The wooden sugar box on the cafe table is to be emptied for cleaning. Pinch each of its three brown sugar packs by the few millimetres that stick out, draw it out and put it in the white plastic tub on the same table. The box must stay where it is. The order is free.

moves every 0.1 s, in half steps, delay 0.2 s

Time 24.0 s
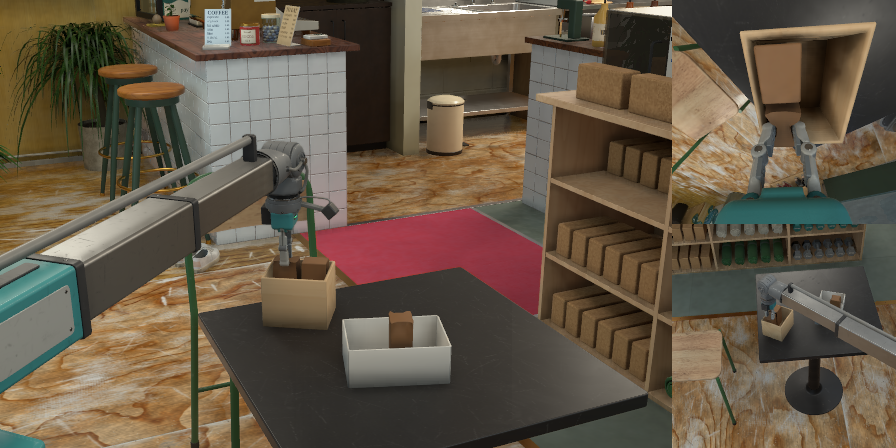C518 R475643635500600500483500402019e465594612

R500440500e500454500
R500438500e500454500
R500440500e501456502
R500440500e500456500
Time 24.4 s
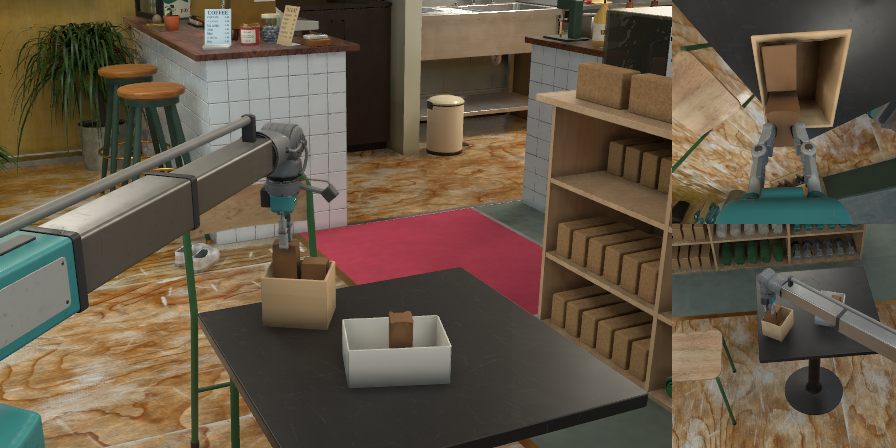C518 R475633635500600500483500402019e465584612

R500442500e502456499
R500442500e502456499
R499440498e502456499
R499446498e500456500
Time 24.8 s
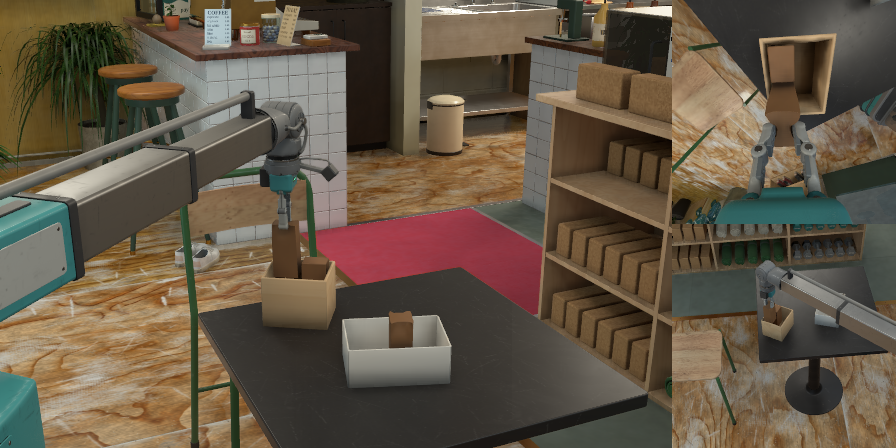C518 R475623635500600500483500402019e465574612

R500456500e501458502
R500474500e501476502
hold
hold
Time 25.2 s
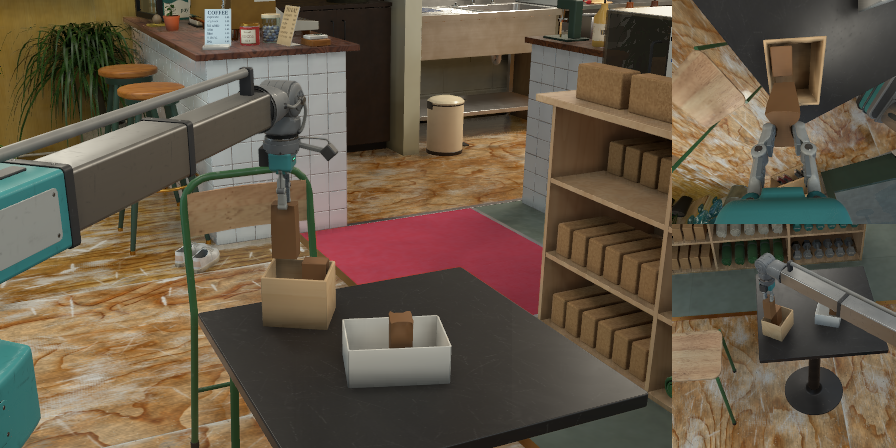C518 R475615635500600500483500402019e465566612

hold
hold
hold
hold
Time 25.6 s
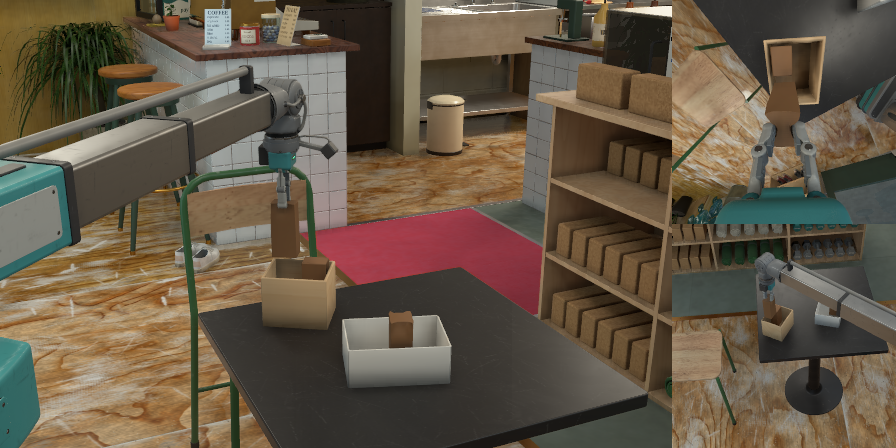C518 R475615635500600500483500402019e465566612

hold
hold
hold
hold
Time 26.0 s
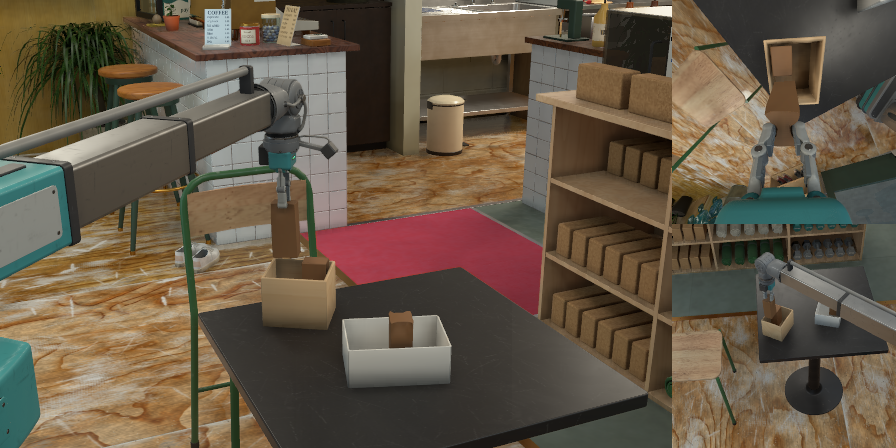C518 R475615635500600500483500402019e465566612

R501498497
R512498483500498500500
R523500466500496500500
R539500444501494502500
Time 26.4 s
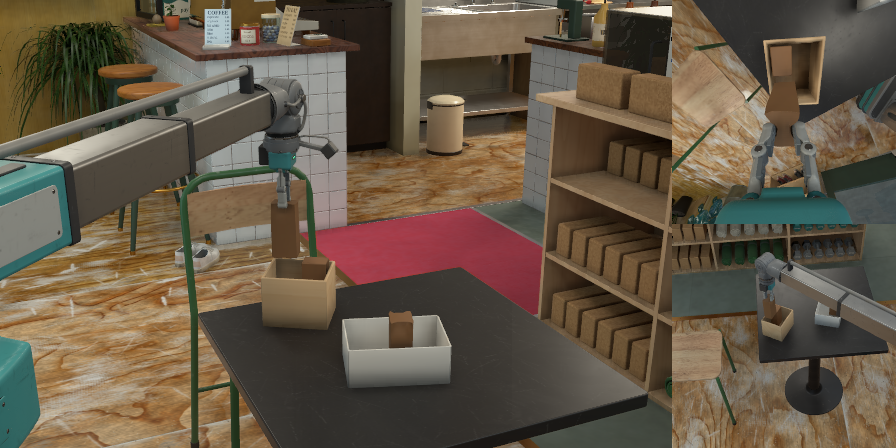C518 R475615634500600500483500401019e465566611

R550500430500492500500
R558498419500490500500
R559498417500488500500
R559498414498488501500
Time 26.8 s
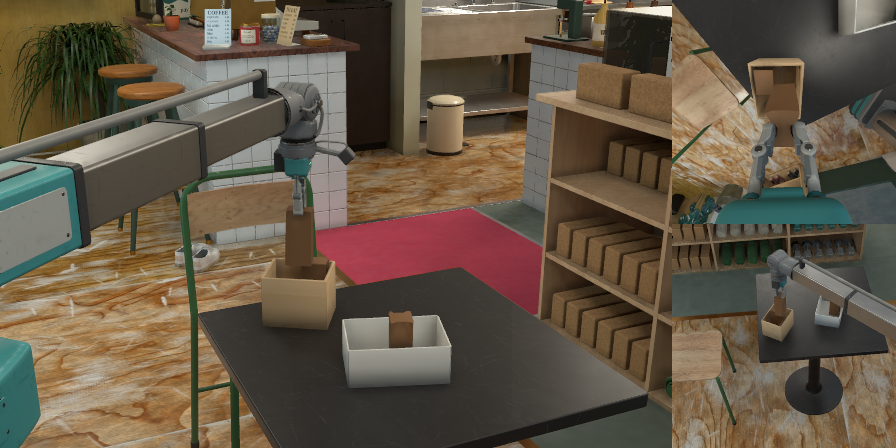C518 R485615620500600500489500401019e474566597

R561500413498490501500
R560500416500490500500
R560500416500488500500
R555498418500490500500
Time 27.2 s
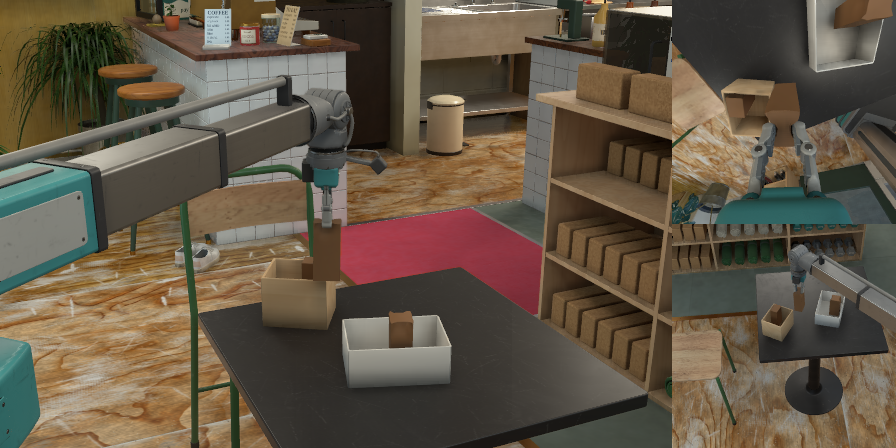C518 R498615601499600500497500400019e486566580

R551498425499490498500
R543498438499492498500
R531500455500494500500
R517500476
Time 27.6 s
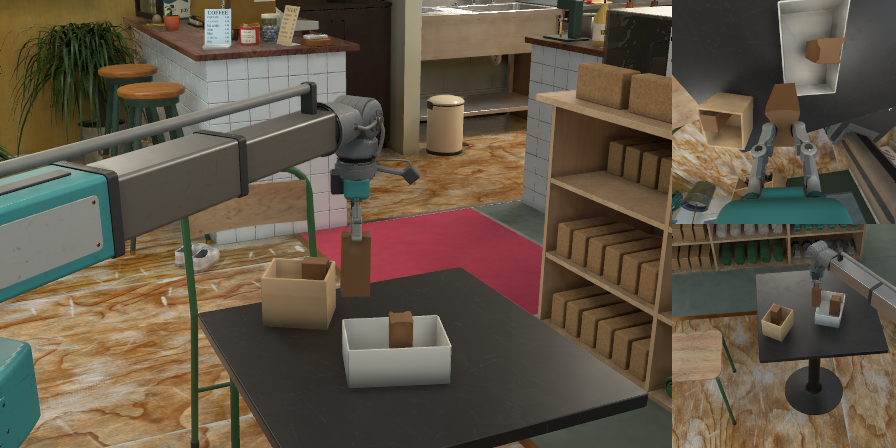C518 R510615586500600500504500400019e495566565

R508500489
hold
R500500500
hold
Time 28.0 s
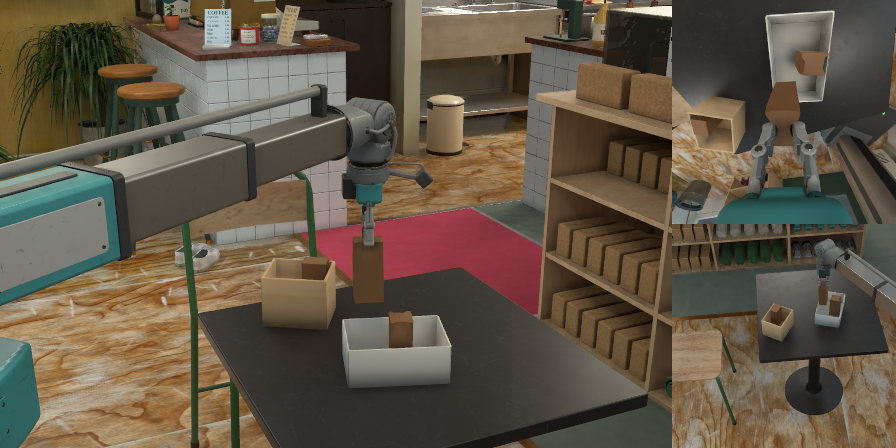C518 R512615582499600500506500400019e497566562

hold
hold
R500502500
R500510500e500512500
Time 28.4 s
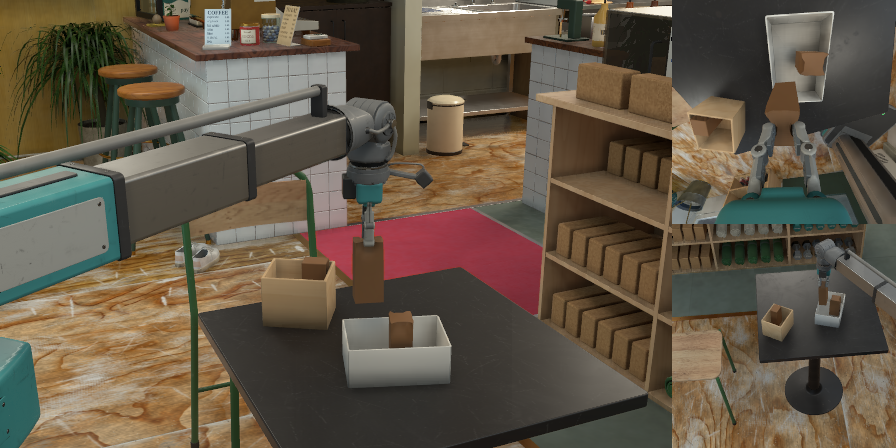C518 R512615582500600500506500400019e497566562

R500526500e500526500
R500540500e500538500
R500552500e500544500
R500558500e500546500
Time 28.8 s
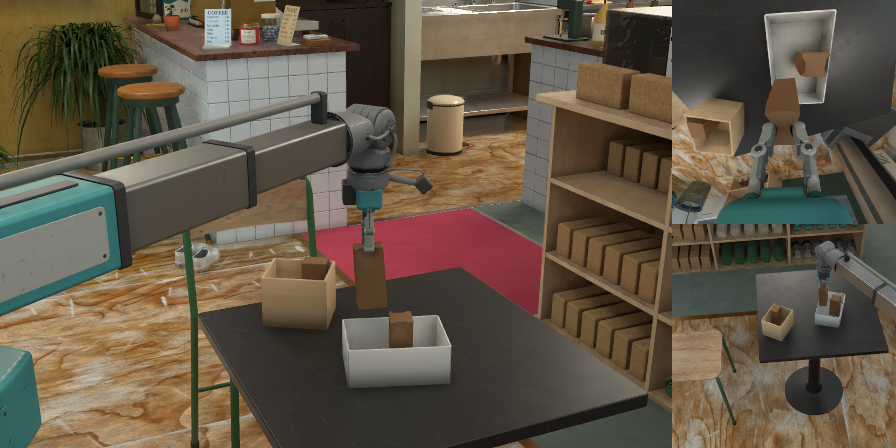C518 R512620582500600500506500400019e497571562

R500556500e500546500
R500556500e500544500
R499556498e500544500
R499556498e500544500
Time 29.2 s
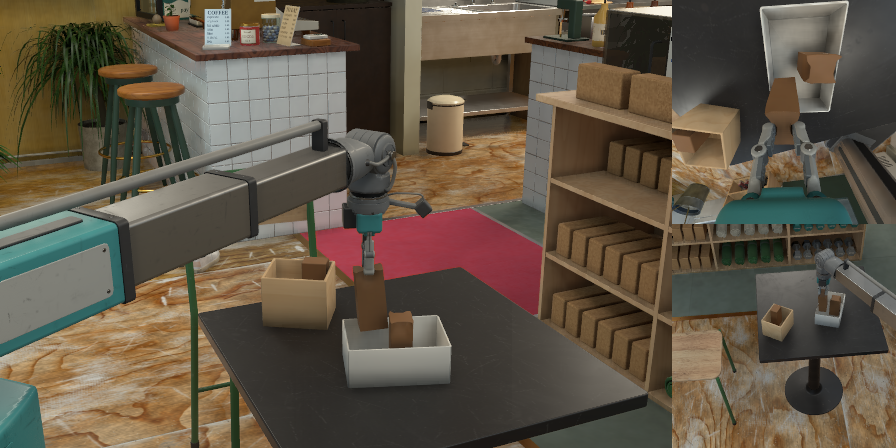C518 R512630582500600500506500400019e497581562

R500556500e501544502
R500554500e501544502
R500548500e501544502
R500534500e501534502
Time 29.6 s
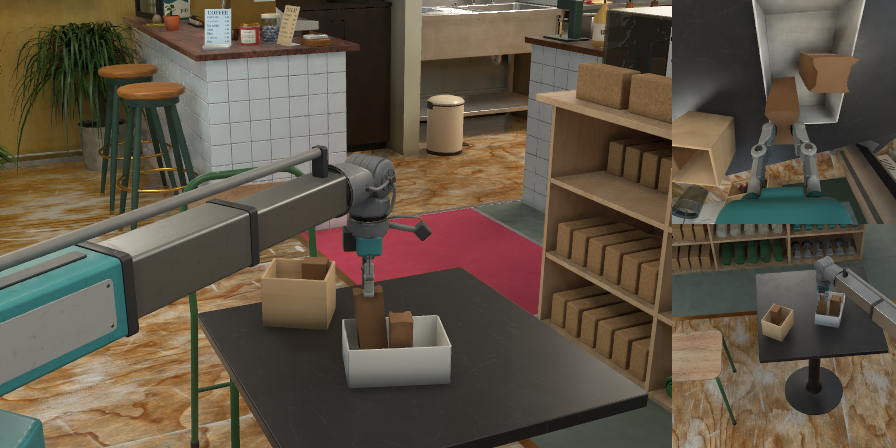C518 R512640582500600500506500400019e497591562

hold
hold
hold
hold
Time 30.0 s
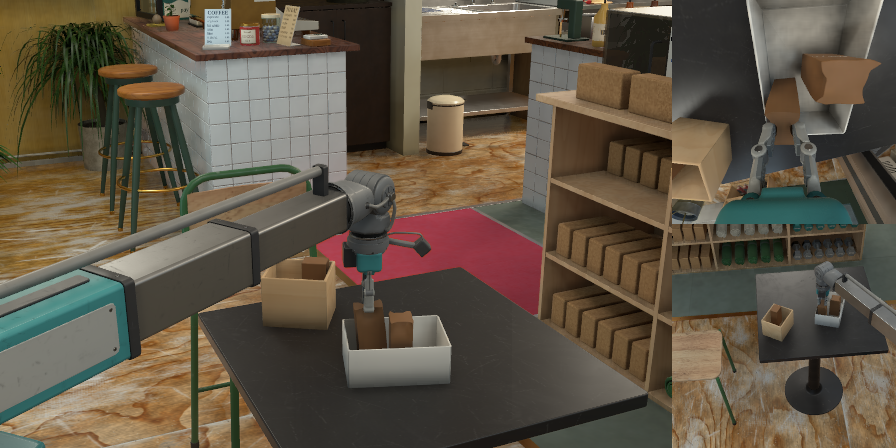C518 R512645582500600500506500400019e497596562

R500500500500500500525
hold
hold
hold
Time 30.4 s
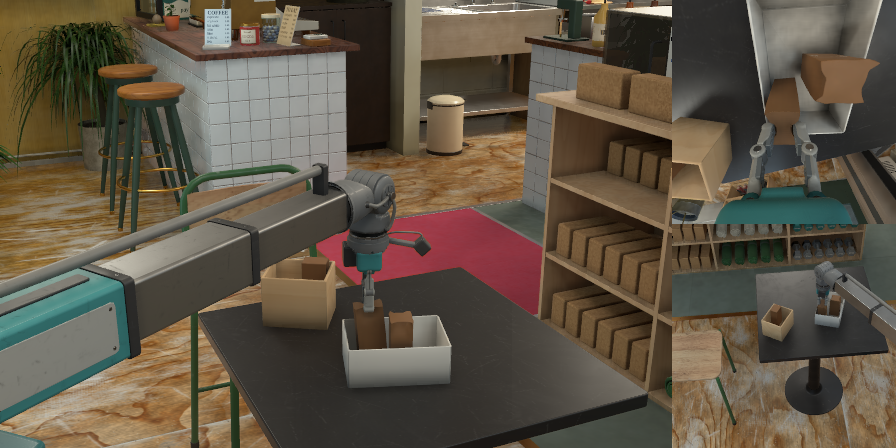C518 R512645582500600500506500400026e497596562

hold
hold
hold
hold
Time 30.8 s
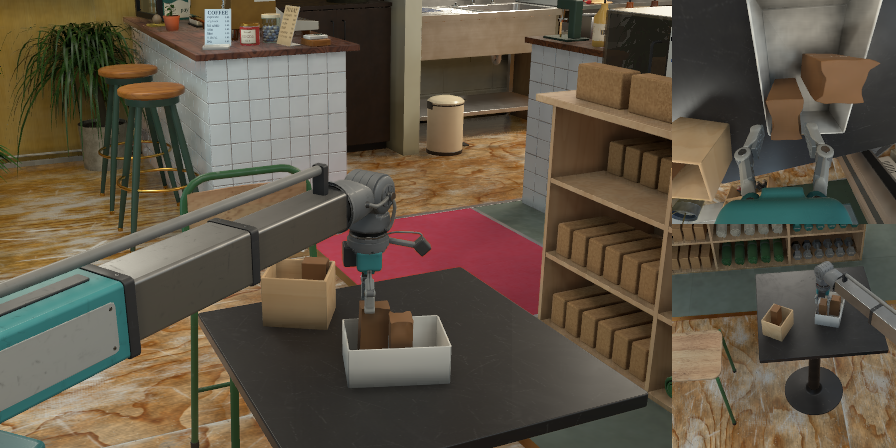C518 R512645582500600500506500400044e497596562

hold
R500490500e500490500
R500474500e500476500
R500462500e500464500
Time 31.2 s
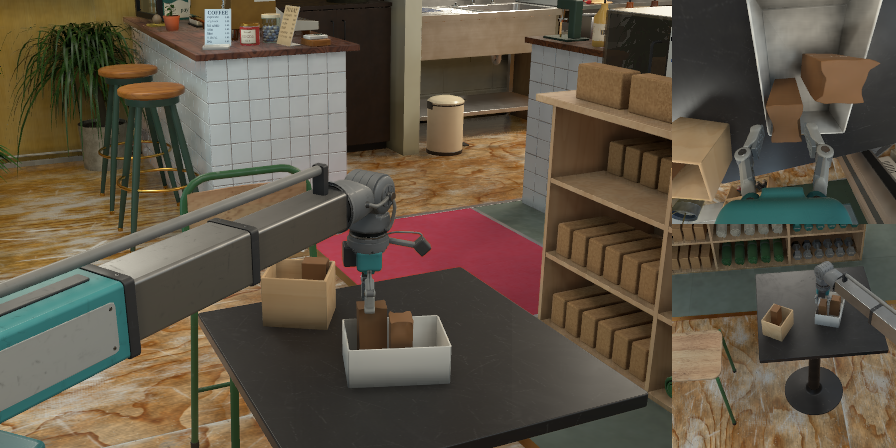C518 R512644582500600500506500400044e497595562

R500464500e500464500
R500476500e500476500
hold
hold
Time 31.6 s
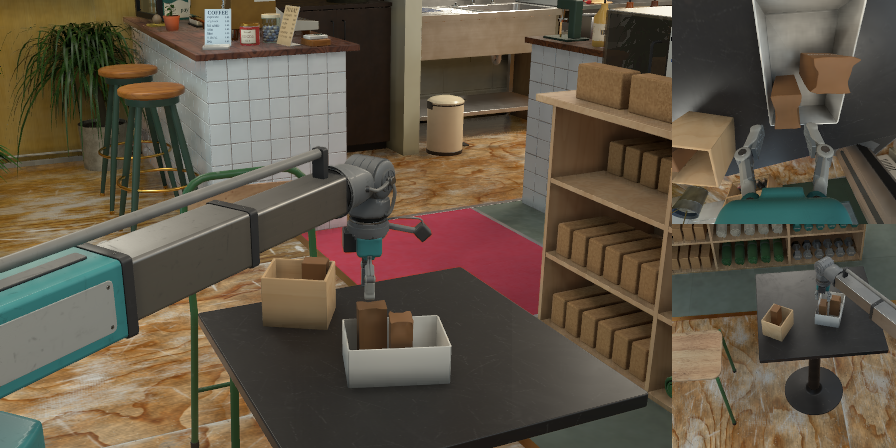C518 R512637582500600500506500400044e497588562

hold
R491500518500502500510
R481500539500506500500
R470500565500508500500
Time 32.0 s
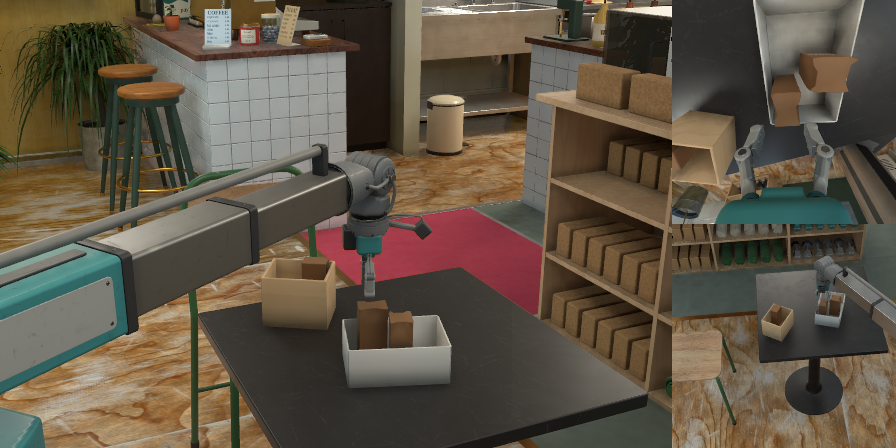C518 R511637583499600500505500400044e497588564

R465500581500510500500
R458500593500512500500
R455500597500514500500
R455500597500514500500
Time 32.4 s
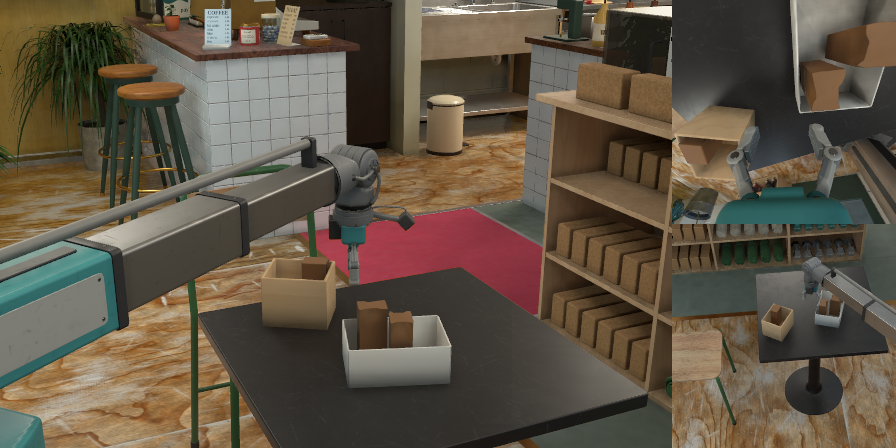C518 R504637600500600500498500400054e491588579

R457500596500514500500
R458500593500512500500
R459500588500510500500
R468500570500510500500
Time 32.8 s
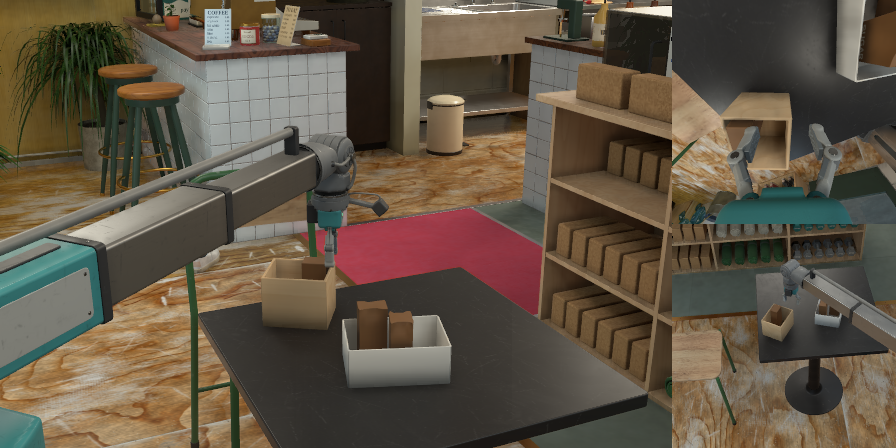C518 R494637620500600499488499401054e482588599

R478500549502508499500
R488500529
R493500513
R497500504
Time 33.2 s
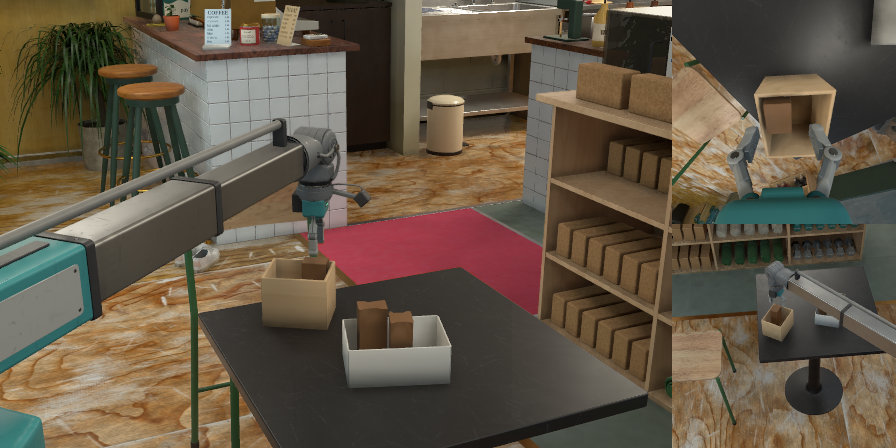C518 R489637632500600500482500402054e478588610

hold
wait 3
R500510500e501510502
R500526500e501526502
R500538500e501538502
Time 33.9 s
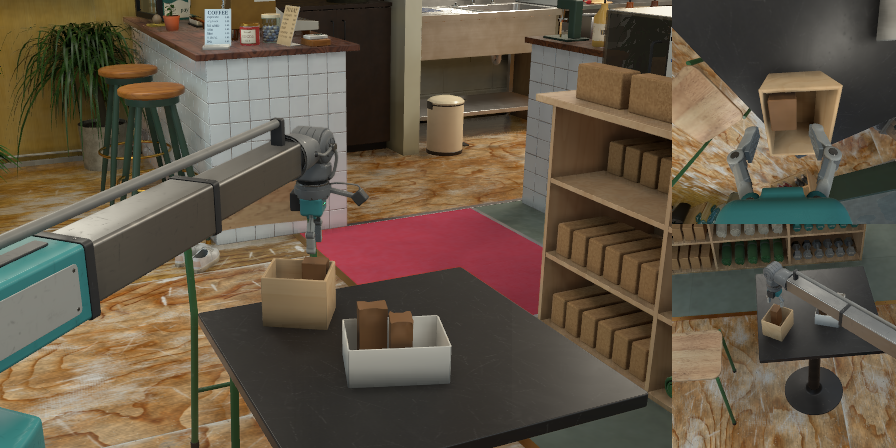C518 R489637633500600500483500402054e477589610

R500536500e501536502
R500524500e501524502
hold
hold
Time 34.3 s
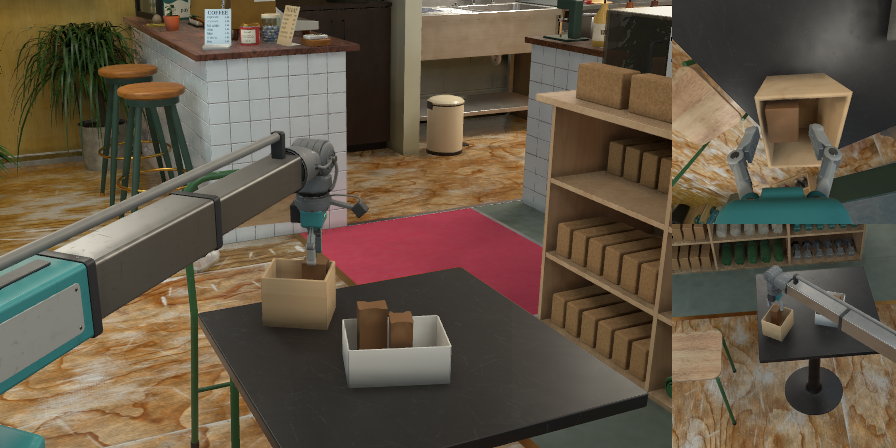C518 R489644633500600500483500402054e477596610

hold
hold
R500500500500500500466
hold
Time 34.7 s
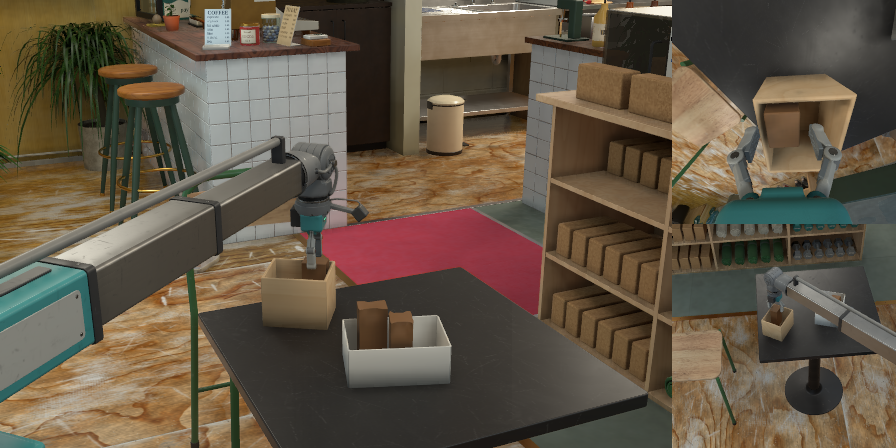C518 R489645633500600500483500402054e477596610

hold
hold
hold
hold
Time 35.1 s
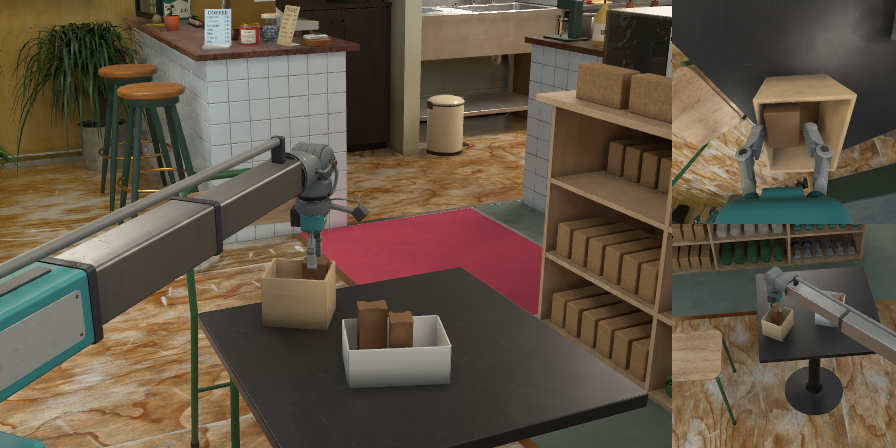C518 R489645633500600500483500402034e477596610

hold
R502500499500500500497
hold
hold
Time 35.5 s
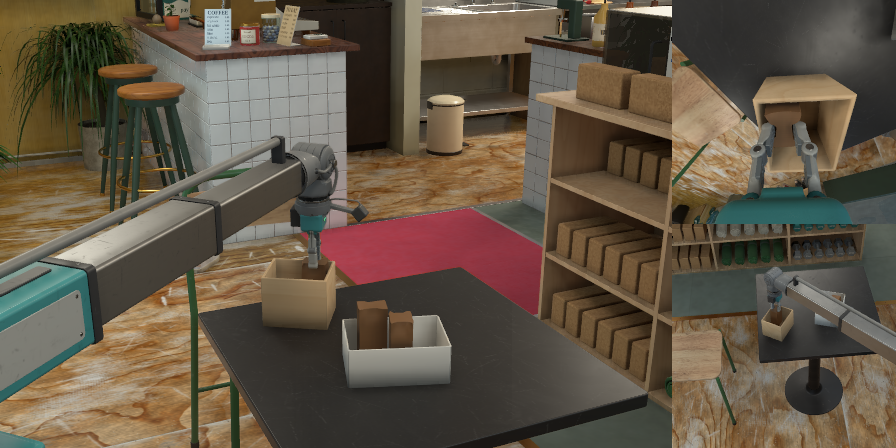C518 R489645633500600500483500402019e478596610

hold
hold
R500496500
R500488500e501488502
R500474500e501474502
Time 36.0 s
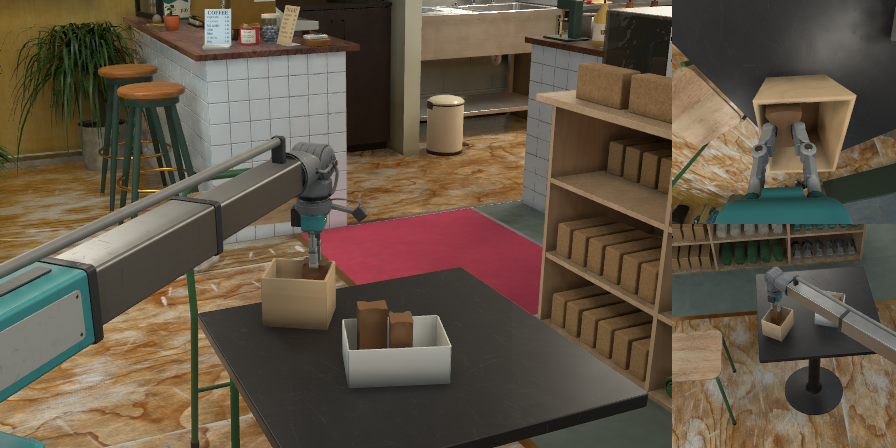C518 R489645633500600500483500402018e478596610

R500460500e501462502
R499446498e501456502
R499440498e500454500
R500442500e501456502
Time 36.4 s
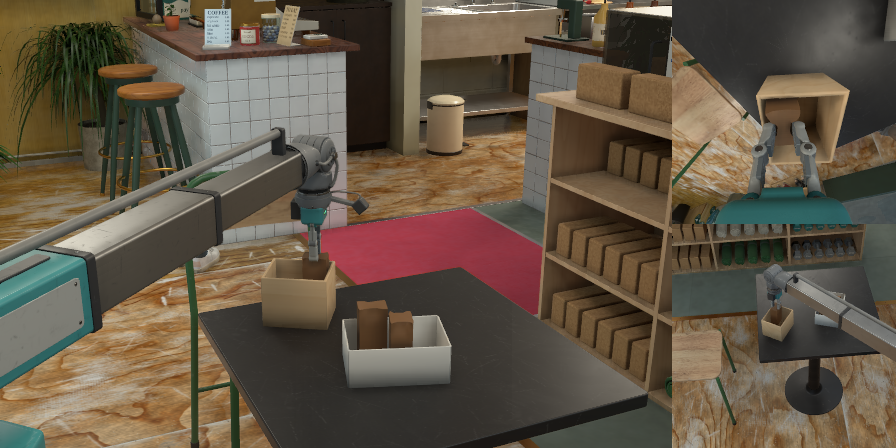C518 R489639633500600500483500402018e478589610

R500442500e501456502
R500442500e501456502
R500440500e501456502
R500440500e501456502
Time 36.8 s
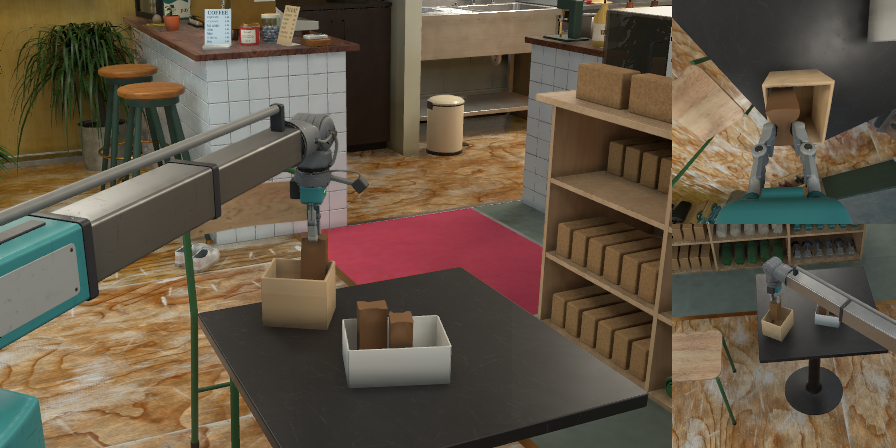C518 R489629633500600500483500402018e478579610

R500442500e501456502
R500448500e501456502
R500462500e501462502
R500480500
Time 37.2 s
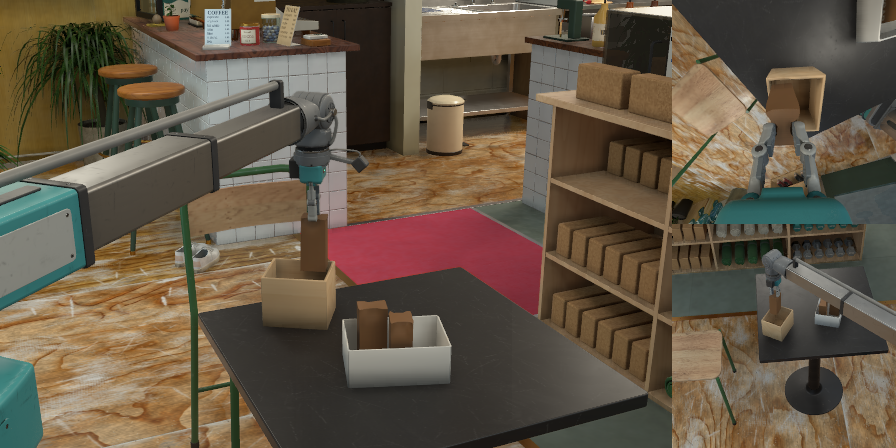C518 R489619633500600500483500402018e478569610

hold
R500502500
hold
hold
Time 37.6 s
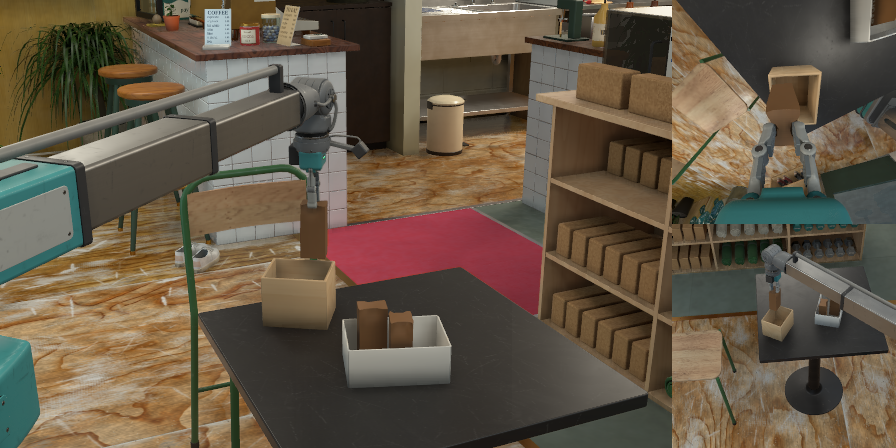C518 R489615633500600500483500402018e478566610

hold
hold
hold
hold
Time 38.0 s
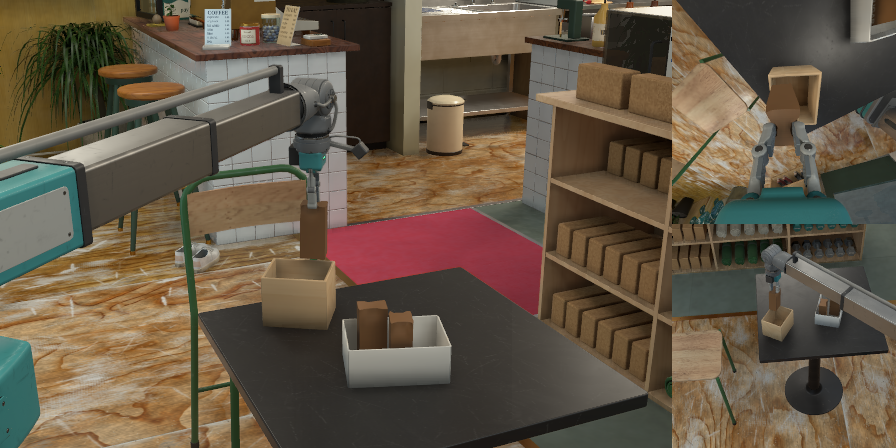C518 R489615633500600500483500402018e478566610

hold
hold
hold
hold
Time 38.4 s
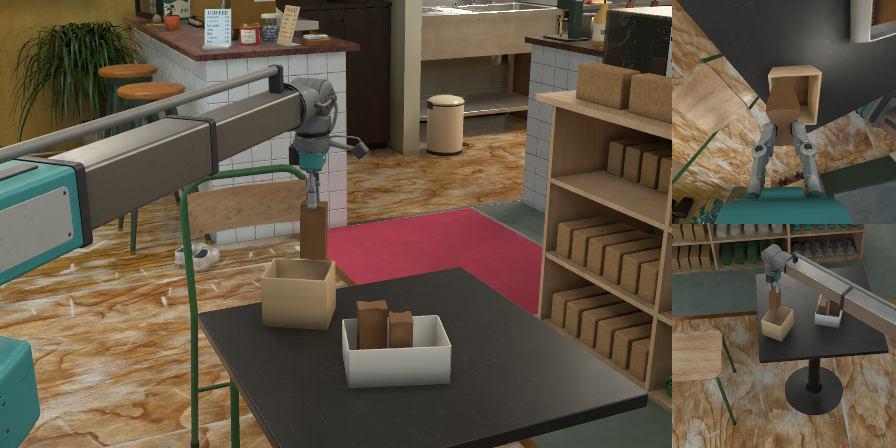C518 R489615633500600500483500402018e478566610

hold
hold
hold
hold
R512500485
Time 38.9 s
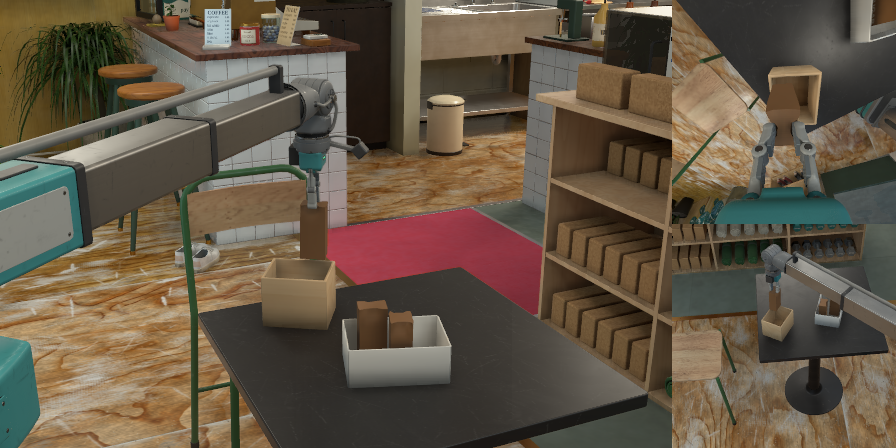C518 R489615633500600500483500402018e478566610

R529500465500496500500
R549500446500492500500
R560500434500490500500
R568500425498490501500
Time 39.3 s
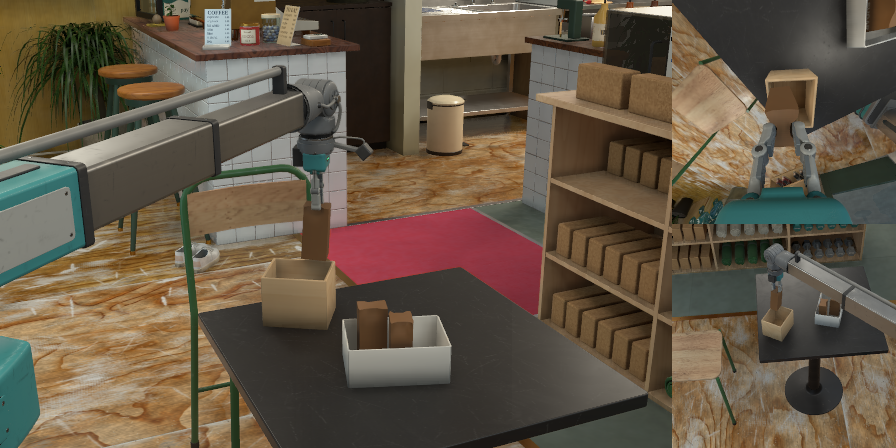C518 R493615628500600500485500401018e483566604

R571498419498490501500
R573498418500490500500
R574500420500490500500
R574500420500488500500
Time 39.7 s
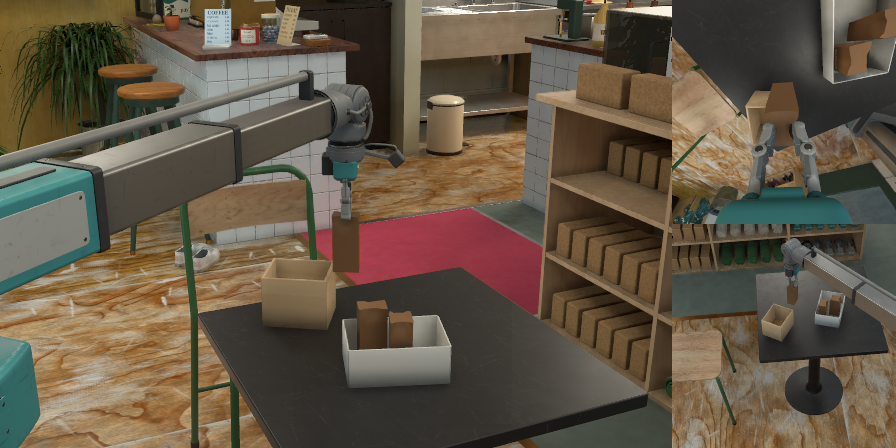C518 R508615612500600499492499400018e496566589

R572500421500488500500
R568498423500490500500
R564498427499492498500
R552500442499492498500
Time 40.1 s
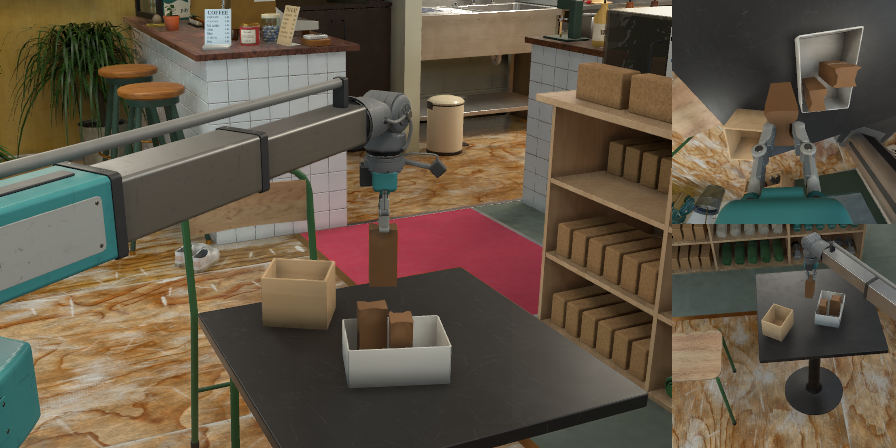C518 R523615595499600500500500400018e510566573

R537500459500494500500
R521500476
R510498488500498500500
hold
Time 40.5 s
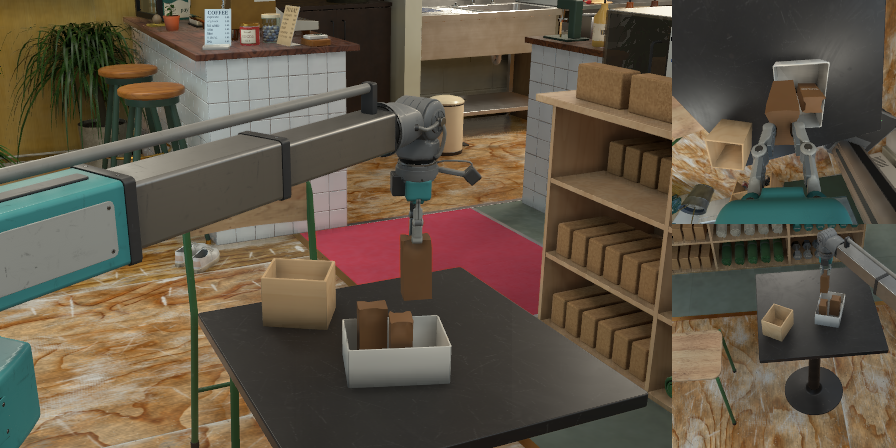C518 R534615583500600500505500400018e518566564

hold
hold
hold
R500502500
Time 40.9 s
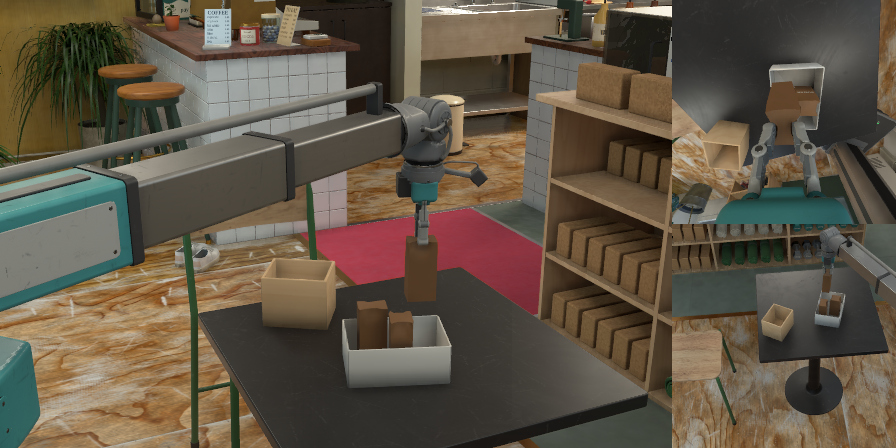C518 R534615583500600500506500400018e518566564

R500512500e501514502
R500526500e501528502
R500542500e500538500
R500554500e500544500
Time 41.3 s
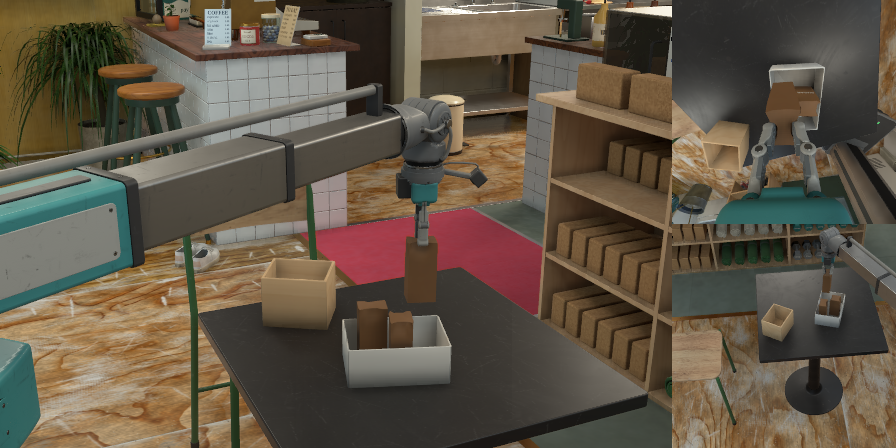C518 R534617583500600500506500400018e518569564

R500558500e500546500
R500558500e500544500
R500558500e500544500
R500556500e500544500
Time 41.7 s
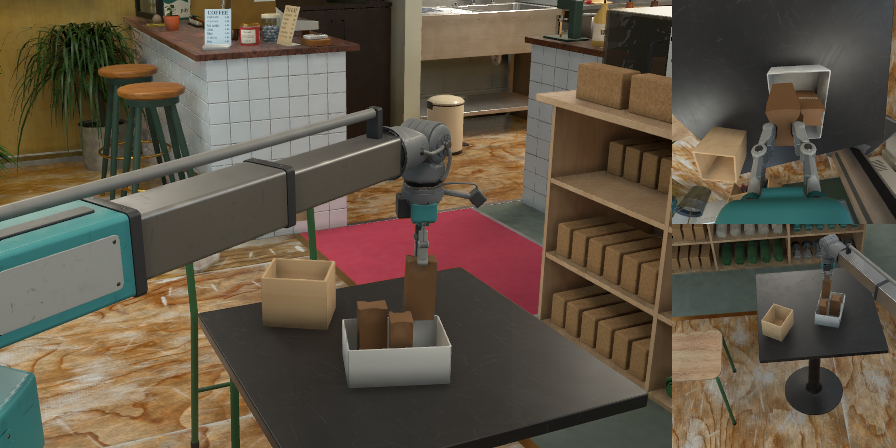C518 R534627583500600500506500400018e518579564

R500556500e500544500
R500556500e500544500
R500554500e500544500
R499548498e500544500
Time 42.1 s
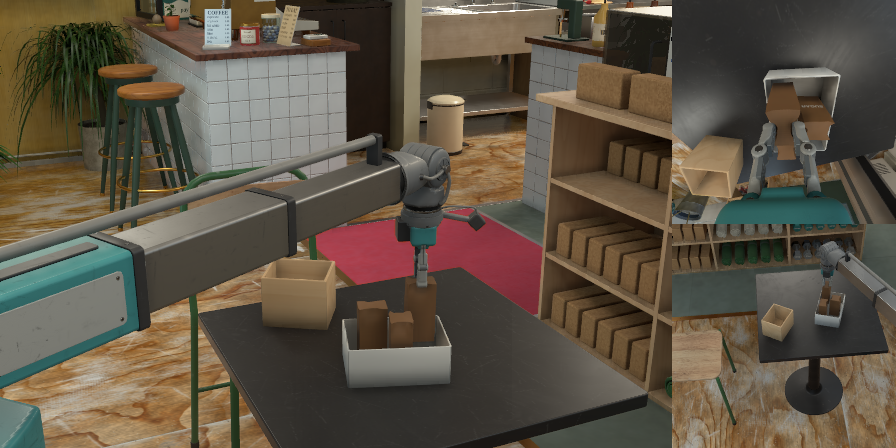C518 R534636583500600500506500400018e518589564

R499534498e500536500
R500514500e500516500
hold
hold
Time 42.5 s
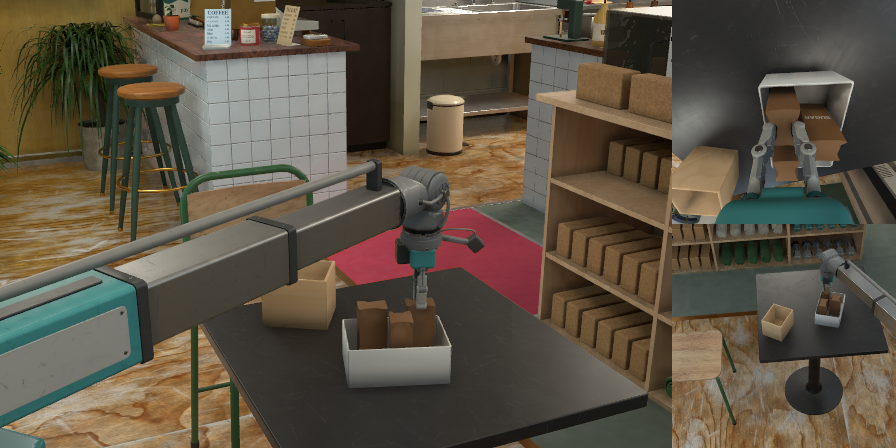C518 R534645583500600500506500400018e518596564

hold
R500500500500500500526
hold
hold
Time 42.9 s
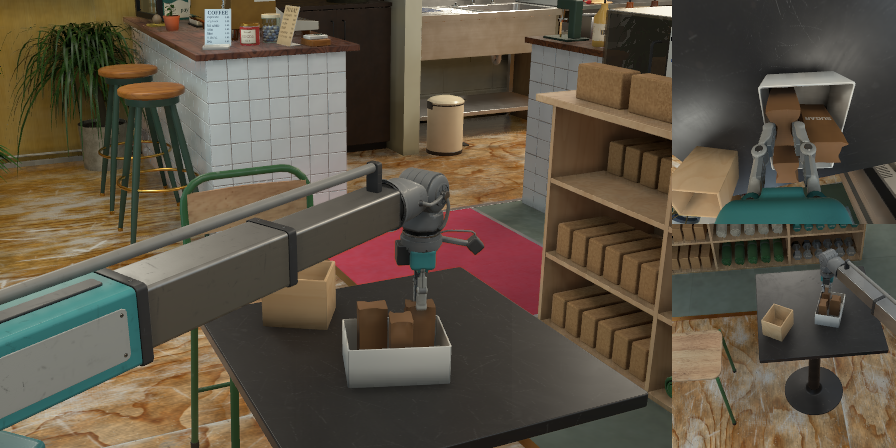C518 R534645583500600500506500400018e518596564

hold
hold
hold
hold
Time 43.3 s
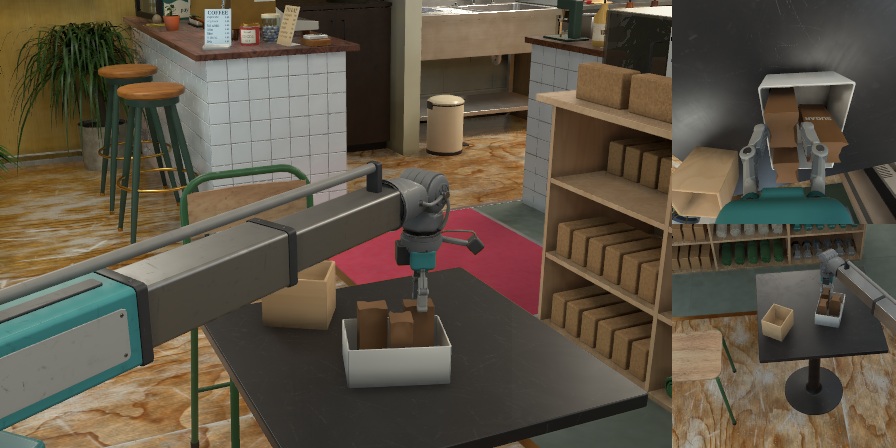C518 R534645583500600500506500400044e518596564

hold
hold
R500492500e500492500
R500478500e500478500
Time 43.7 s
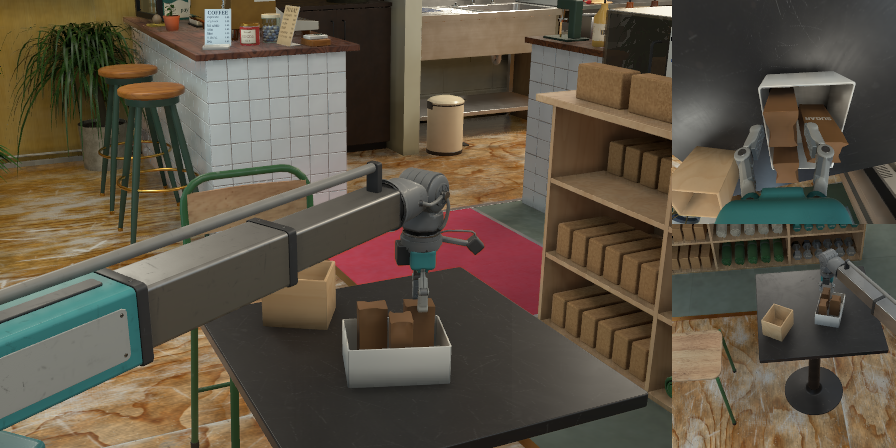C518 R534645583500600500506500400044e518596564

R500460500e500464500
R500448500e500456500
R499442498e500454500
R499440498e500456500
